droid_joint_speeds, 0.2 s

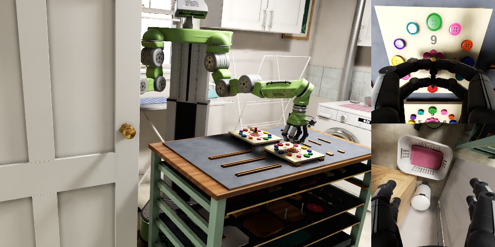R joints 20 -14 93 39 72 -162 -8, 477 -338 80, 0 0 -100, 49 87 0, 126, tips 18 -74 147, 18 74 147, -18 74 147, -18 -74 147. L joints 50 38 57 6 45 -126 129, 453 639 71, 1 0 -100, 70 -71 0, 2, tips 19 9 130, 18 -9 130, -18 -10 131, -18 11 130. Torso joints 695. Base. Camera 1900 460 522, -94 -22 -27, -24 97 6

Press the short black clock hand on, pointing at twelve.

[0.00, -0.01, 0.07, -0.09, -0.08, 0.08, -0.07, 0.00, 0.000, 0.000, 0.000, 0.000, 0.000, 0.000, 0.000, 0.000, 0.000, 0.000, 0.000, 0.000, -0.02, -0.03, -0.15, 0.20, -0.02, -0.04, -0.02, 1.00, 0.000, 0.000, 0.000, 0.000, 0.000, 0.000, 0.000, 0.000, 0.000, 0.000, 0.000, 0.000, -0.005, 0.000, 0.000, 0.00]
